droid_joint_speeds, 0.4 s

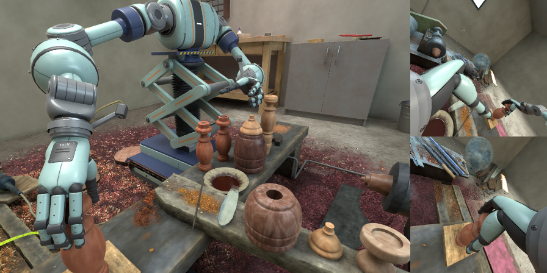R joints 10 74 -22 66 57 -40 34, 459 -739 467, -2 -3 -100, 77 -64 0, 89, tips 15 -6 124, 21 98 126, 4 98 125, -12 99 122. L joints 44 5 -73 89 4 -22 123, 482 -272 606, -13 -97 -19, -99 13 2, 95, tips 15 8 124, 21 -102 126, 4 -102 125, -13 -102 122. Torso joints 71. Camera 796 -819 722, -58 72 -38, 78 62 -3

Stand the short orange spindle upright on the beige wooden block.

[-0.01, 0.04, 0.01, 0.03, 0.02, -0.02, 0.01, 0.02, 0.000, 0.000, 0.000, 0.000, 0.008, -0.002, 0.000, 0.000, 0.000, 0.000, 0.000, 0.000, 0.00, 0.00, 0.00, 0.00, 0.00, 0.00, 0.00, 0.01, 0.000, 0.000, 0.000, 0.000, 0.000, 0.000, 0.000, 0.000, 0.000, 0.000, 0.000, 0.000, 0.000]
